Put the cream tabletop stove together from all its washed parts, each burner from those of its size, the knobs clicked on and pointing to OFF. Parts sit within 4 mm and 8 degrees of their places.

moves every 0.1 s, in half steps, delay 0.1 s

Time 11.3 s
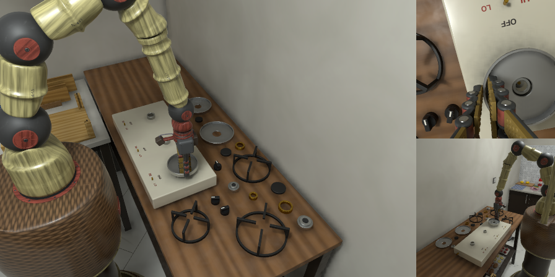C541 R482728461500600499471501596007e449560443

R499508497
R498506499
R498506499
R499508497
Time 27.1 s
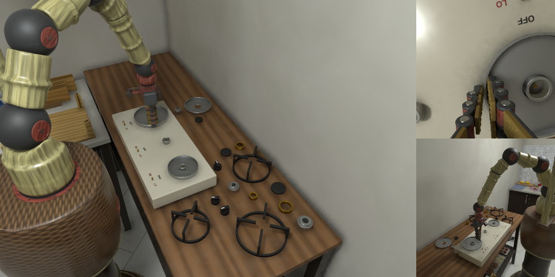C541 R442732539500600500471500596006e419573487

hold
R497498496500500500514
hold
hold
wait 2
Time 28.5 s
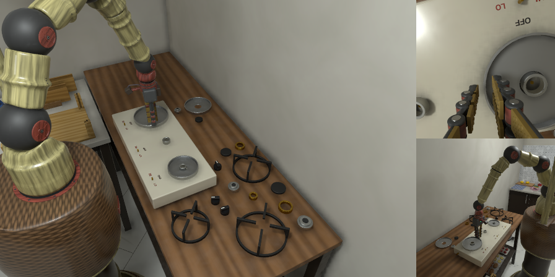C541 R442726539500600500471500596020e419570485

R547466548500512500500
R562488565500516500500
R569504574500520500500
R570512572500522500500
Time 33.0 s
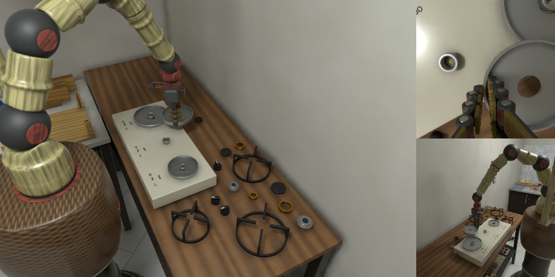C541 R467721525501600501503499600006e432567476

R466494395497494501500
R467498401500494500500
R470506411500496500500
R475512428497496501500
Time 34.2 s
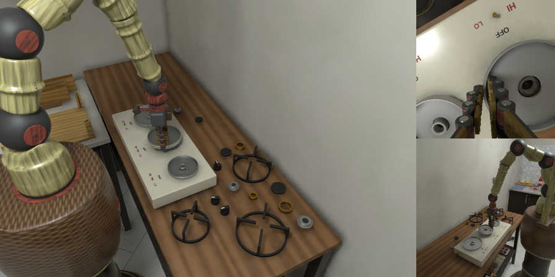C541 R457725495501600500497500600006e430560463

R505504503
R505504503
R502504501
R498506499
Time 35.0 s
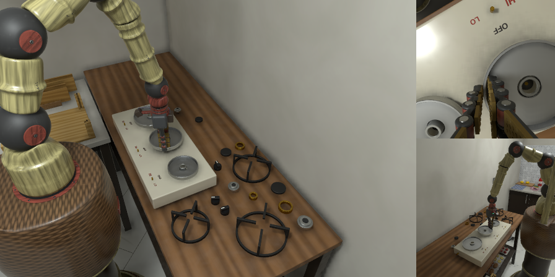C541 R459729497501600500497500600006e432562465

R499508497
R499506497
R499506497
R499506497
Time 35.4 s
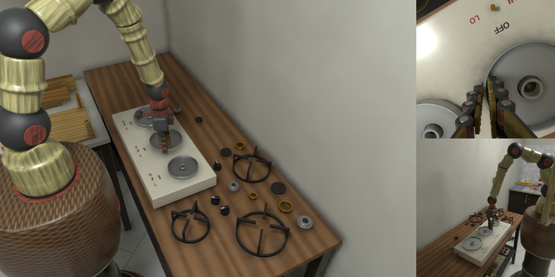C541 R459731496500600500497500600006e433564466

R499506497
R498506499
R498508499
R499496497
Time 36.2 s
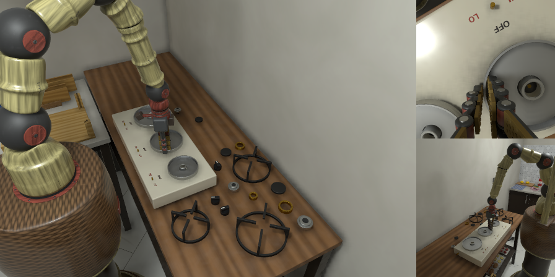C541 R459732496500600500497500600006e433565466

hold
R496498498500500500514
hold
hold
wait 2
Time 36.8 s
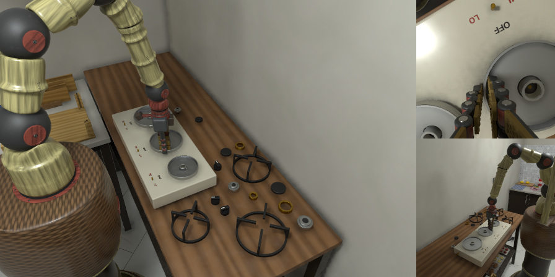C541 R459732496500600500497500600010e433565466

R499496497
R499492497500500500540
R499476497500500500540
R503460495500500500540
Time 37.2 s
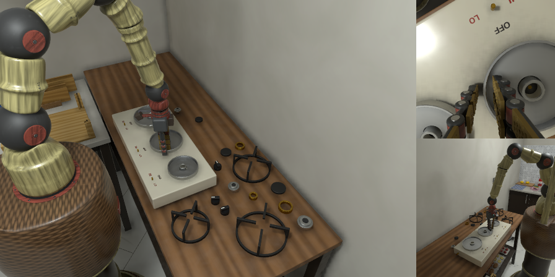C541 R459732496500600500497500600024e433565466

R522452485500498500537
R544454469500496500500
R569466456500496500500
R586482446500494500500
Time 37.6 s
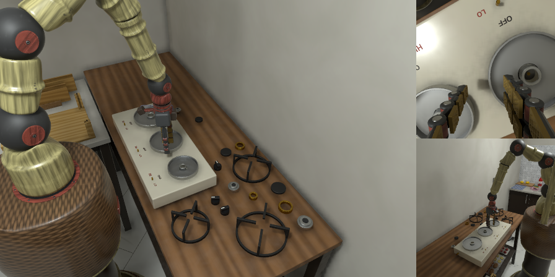C541 R463723493501600500495500600057e433559460

R593494441498492499500
R593500441498492499500
R593502441498490499500
R593504441499490497500
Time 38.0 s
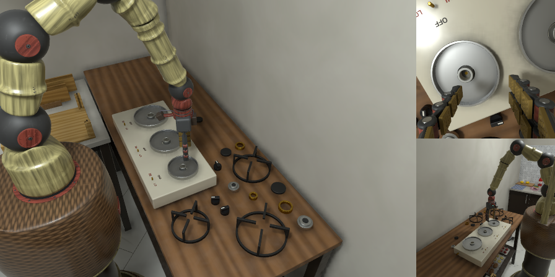C541 R483721482500600500490500600068e443560451

R593506441499490497500
R593508441498490499500
R595508442499490497500
R596508440501490498500
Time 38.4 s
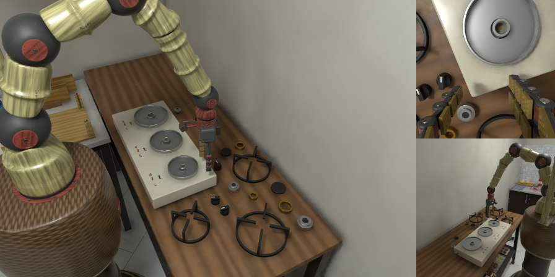C541 R504723469500600500482500598068e455564444

R594508439501490498500
R593508441498488499500
R592508443498488499500
R595508442499490497500
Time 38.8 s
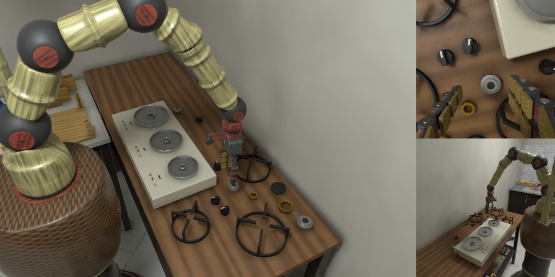C541 R525726456499600500475500597068e466571436

R595508442499490497500
R595508442499488497500
R593508441499490497500
R593508441499490497500
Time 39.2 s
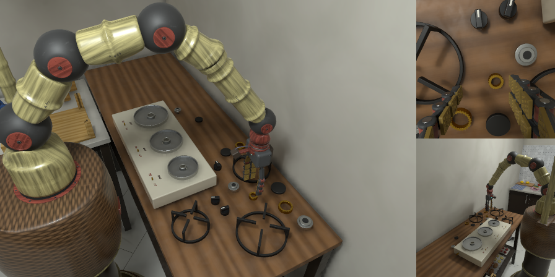C541 R546728444500600500466500594068e476581429

R593508441499490497500
R592512443501492498500
R592514443501492498500
R589518444499492497500
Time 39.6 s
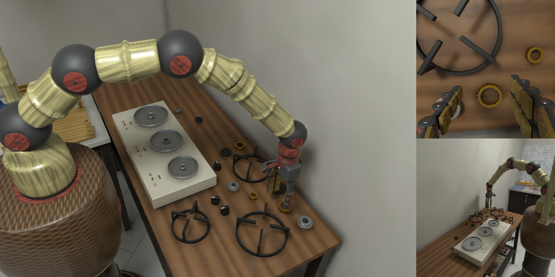C541 R567731432500600500460500592068e486594421

R578522451499494497500
R564526462499496497500
R540526476
R520520488
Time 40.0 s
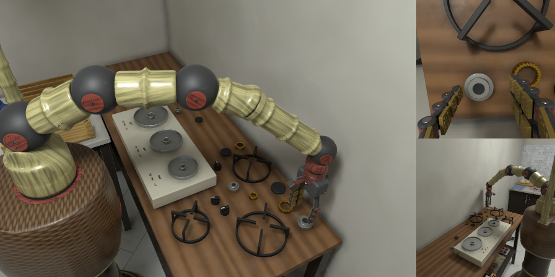C541 R584736421499600500456499590068e494612415

R504510497
hold
hold
hold
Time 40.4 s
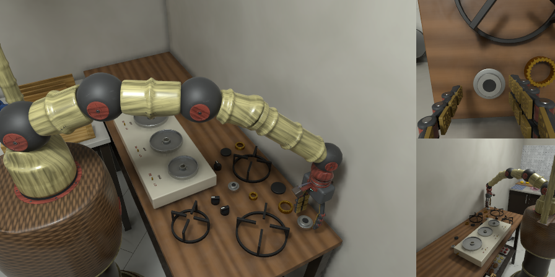C541 R587739419500600500455500589068e495617414

hold
R498496504
R494496506
hold
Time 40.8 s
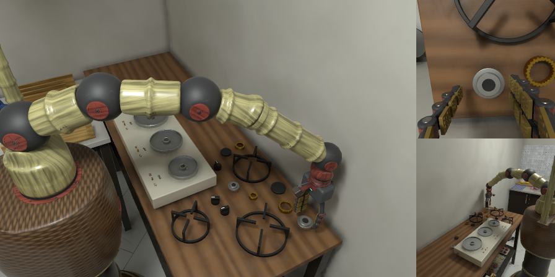C541 R587739419501600500455500590068e495617415

hold
R497496501
hold
R497502501
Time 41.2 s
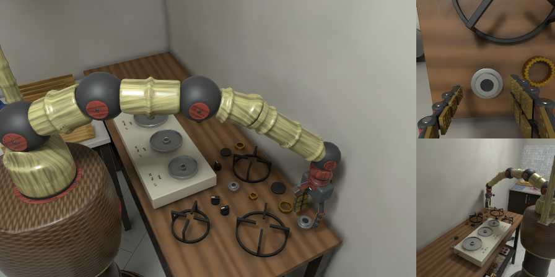C541 R587740420501600500455500590068e495617415

R495512502
R494522503
R495526502
R496526500
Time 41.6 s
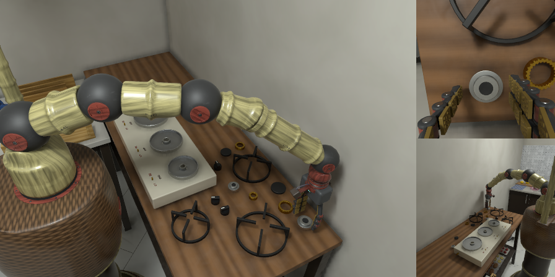C541 R587744420500600500455500590068e495619415

R497520501
R497512501
R497502501
hold
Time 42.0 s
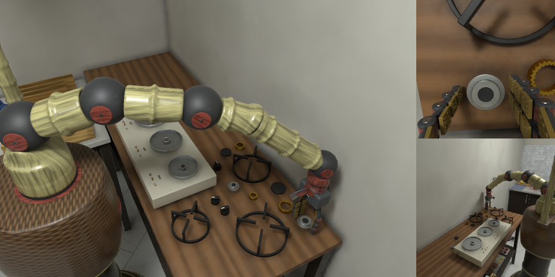C541 R587748420500600500455500590068e496623415

hold
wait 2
R496494500
hold
hold
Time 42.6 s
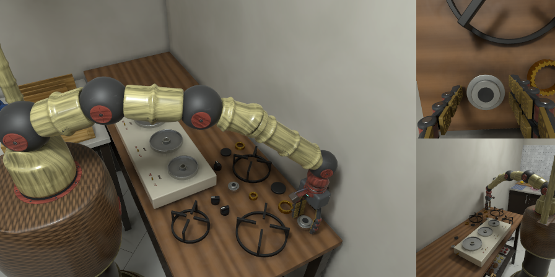C541 R587748420501600500455500590068e496623415

hold
R497496501500498500472
hold
R497496501500500500500
hold
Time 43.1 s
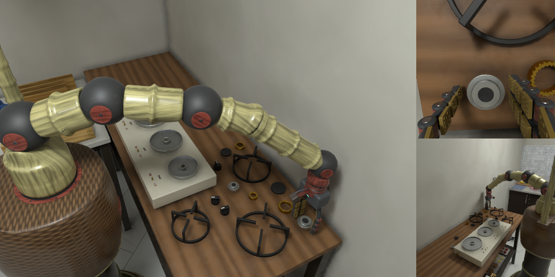C541 R587748420500600500455500589068e496623415

hold
hold
hold
hold
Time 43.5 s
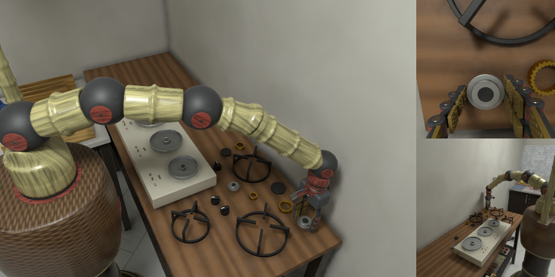C541 R587748420500600500455500589053e496623415

hold
hold
R496488500
R496468500
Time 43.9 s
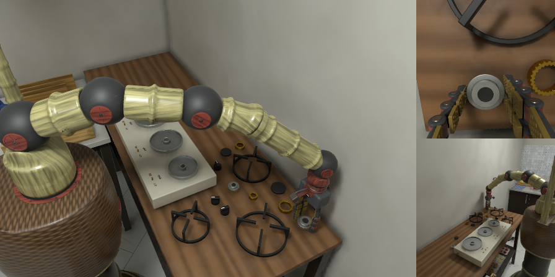C541 R587748420500600500455500589052e496623415

R486446509
R467428528
R446428546
R431438561
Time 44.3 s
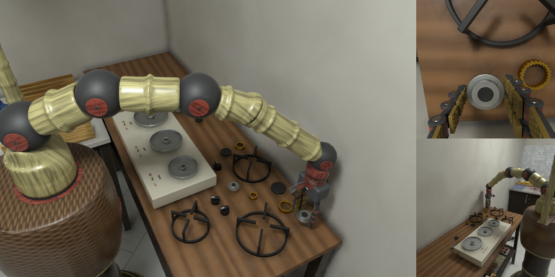C541 R584739423501600500455500589052e493612416

R420458573
R418472576
R416480575
R416486575
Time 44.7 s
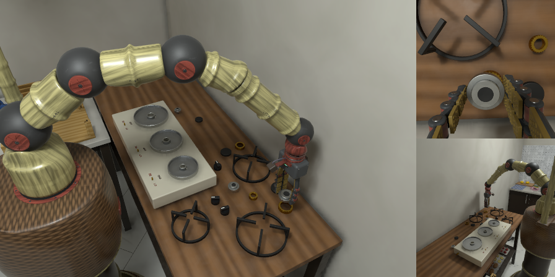C541 R568729437501600500455501589052e485594425

R415488577
R414490576
R415492574
R416492573
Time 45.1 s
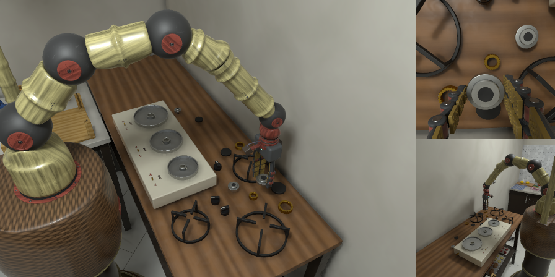C541 R550727454501600500455501589052e476583434

R417492574
R417492574
R417492574
R417492574
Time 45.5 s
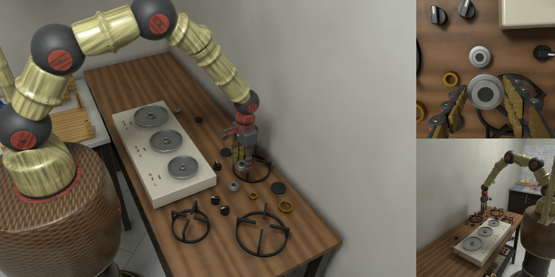C541 R532726471501600500455501589052e468577444

R417490574
R416490573
R417492574
R419492575
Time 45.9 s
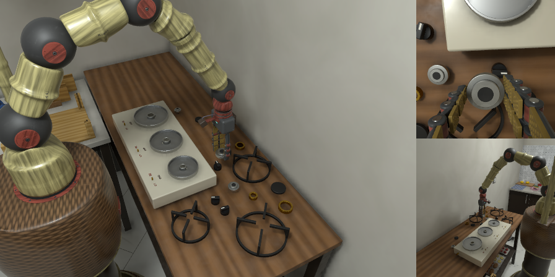C541 R514725487501600500455501589052e458572454

R416492573
R417490574
R418492572
R417492574
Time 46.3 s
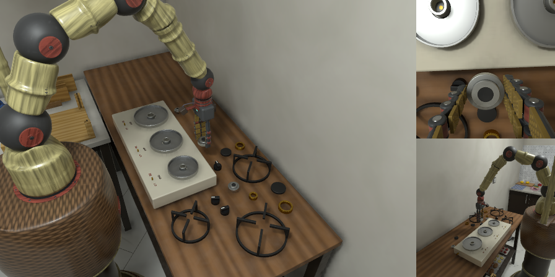C541 R496724504501600500455501589052e448570463

R419490575
R419490575
R419490575
R417490574
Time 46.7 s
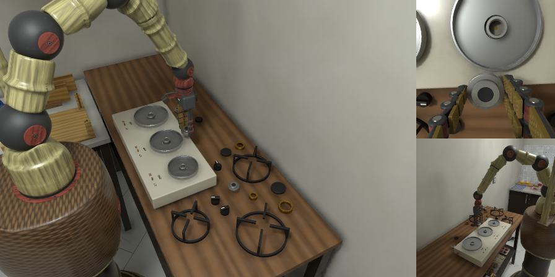C541 R478723521501600500455501589052e438569472

R417492574
R417492574
R417494574
R419496575
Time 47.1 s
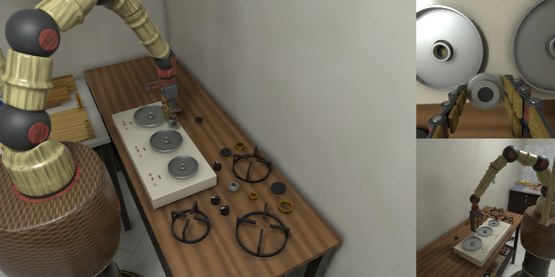C541 R460722537501600500455501589052e427570481

R421498571
R430500562
R445504548
R464506533
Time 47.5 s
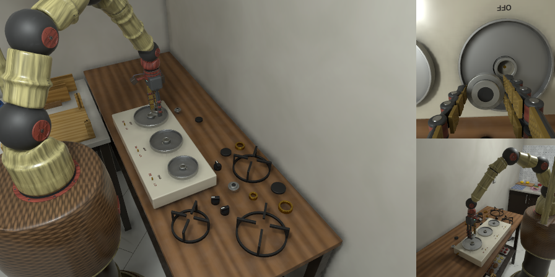C541 R443723553501600499455501589052e417573489

R480506516
R493502505
hold
hold
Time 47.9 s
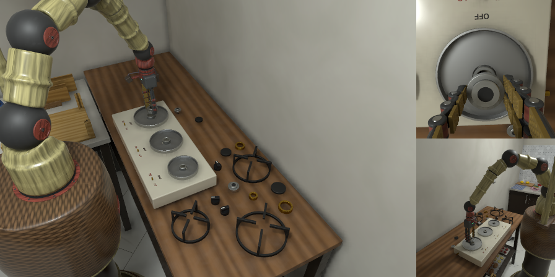C541 R438724558500600500455500589052e415576492

hold
hold
hold
R500496496
hold
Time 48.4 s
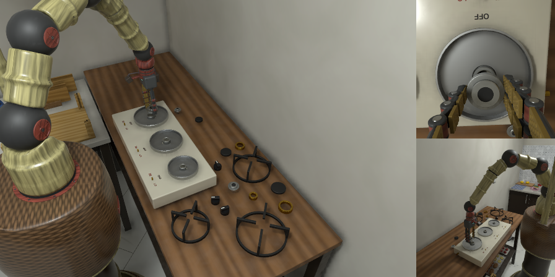C541 R438725558500600500455500589052e415576492

hold
hold
R497496496
R494498494
R490498493
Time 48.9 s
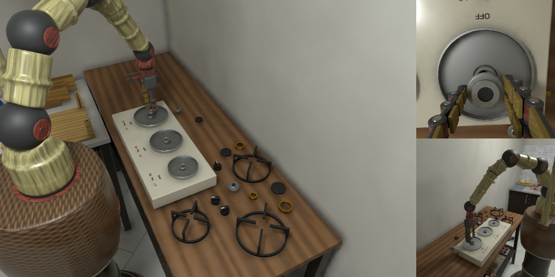C541 R438725558500600500455500589052e415576492

R489498492
R490500493
R492502494
R494504494
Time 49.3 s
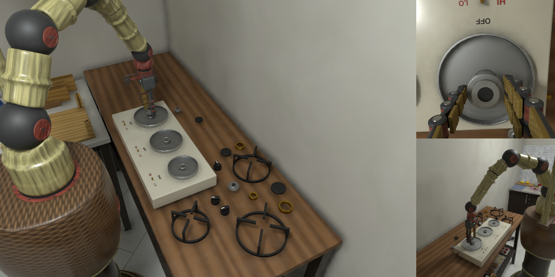C541 R437725557500600500455500589052e414575492

R496506495
R497506496
R498506499
R499508497
